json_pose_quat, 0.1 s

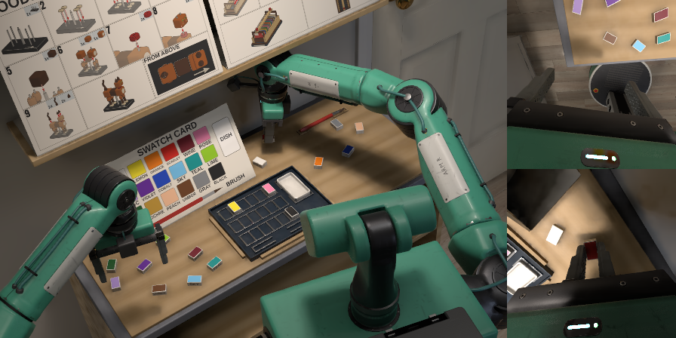R 779 -57 51, 3 13 -99, 97 -24 0, 18. L 401 341 167, 0 0 -100, 0 -100 0, 110. Base. Camera -605 333 1331, 70 -17 -70, -32 -95 -8
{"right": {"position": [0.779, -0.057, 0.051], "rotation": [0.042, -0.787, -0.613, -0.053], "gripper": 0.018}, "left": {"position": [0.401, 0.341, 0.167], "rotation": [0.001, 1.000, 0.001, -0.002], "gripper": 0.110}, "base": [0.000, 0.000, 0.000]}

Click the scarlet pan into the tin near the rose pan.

{"right": {"position": [0.760, -0.055, 0.052], "rotation": [0.046, -0.736, -0.673, -0.049], "gripper": 0.009}}
